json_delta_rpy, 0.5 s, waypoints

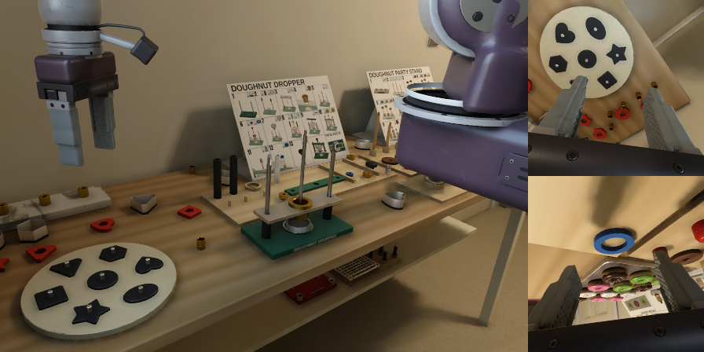R 430 -640 72, 40 -50 -77, 77 63 0, 78. L 406 479 297, 0 1 -100, -64 77 0, 61. Base. Camera -150 608 480, 73 -57 -38, -60 -80 3

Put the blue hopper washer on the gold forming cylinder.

{"right": {"position": {"x": 22.3, "y": -28.4, "z": -42.6}, "rotation": {"roll": -0.3, "pitch": -0.1, "yaw": 0.0}, "grip": 0.75}, "left": {"position": {"x": 0.2, "y": -0.2, "z": -0.1}}}
